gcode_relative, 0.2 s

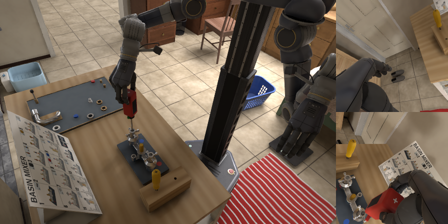R 516 -177 1146, -2 1 -100, 95 30 -2, 35, tips 18 20 124, 25 71 125, 6 69 125, -10 43 56, -22 42 51. L 346 350 1166, 0 0 -100, -100 0 0, 96, tips 15 12 123, 21 -106 124, 4 -106 125, -13 -107 122, -28 -104 102. Base. Camera 937 320 1693, -58 -43 -70, -62 78 4

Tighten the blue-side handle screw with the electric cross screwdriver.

T1 G91 G1 X-0.2 Y0.6 Z0.0 A0.1 B-0.2 C-0.2 S20.2
